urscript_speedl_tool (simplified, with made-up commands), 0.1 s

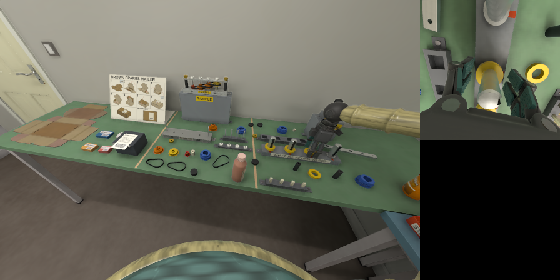R 547 532 541, 0 100 0, -38 0 -93, 71. Base. Camera 1455, 0 65 76, 100 0 0

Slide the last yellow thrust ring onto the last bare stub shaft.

speedl(in_tool([0.000, 0.003, -0.050, 0.00, 0.00, 0.00]), a=5)
rq_move(94)
set_base([0.000, 0.000, 0.00])
